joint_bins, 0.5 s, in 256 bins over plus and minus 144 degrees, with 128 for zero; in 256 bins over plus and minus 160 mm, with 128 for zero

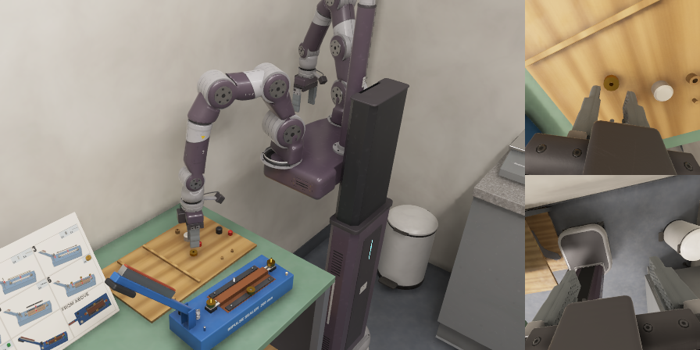R joints 20 16 -5 143 0 26 -20, 304 -279 252, 0 0 -100, 0 -100 0, 94. L joints 66 21 56 94 -1 9 -10, 178 460 68, 0 0 -100, 83 -56 0, 32. Torso joints 779. Base. Camera -810 1409 1127, 52 -68 -51, -77 -63 5

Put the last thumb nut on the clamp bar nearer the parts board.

128 128 128 128 128 128 128 255 128 130 128 126 128 127 128 88 128 128 128 128
